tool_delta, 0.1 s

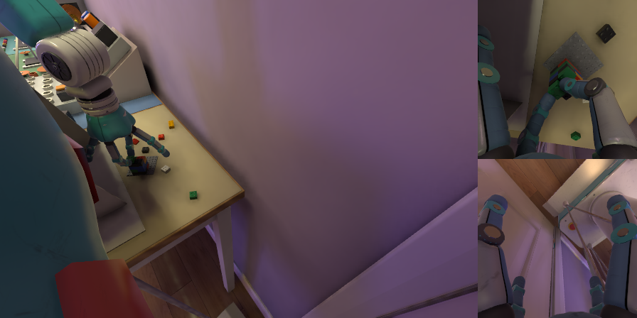R 185 516 -212, -1 100 -1, -68 0 73, 126, tips 0 -73 123, 72 0 123, 0 72 123, -72 0 123. L -251 327 334, 0 100 0, -10 0 99, 12, tips 0 13 123, 86 0 117, 0 -12 123, -83 0 118. Base. Head 47 45. Camera 1186, 0 71 71, 100 0 0

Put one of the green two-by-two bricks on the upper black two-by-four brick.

R500500500i500500500r500500500 L500500502500500500488t500495498i501500500m500507497r500500500 B500500500 E500500
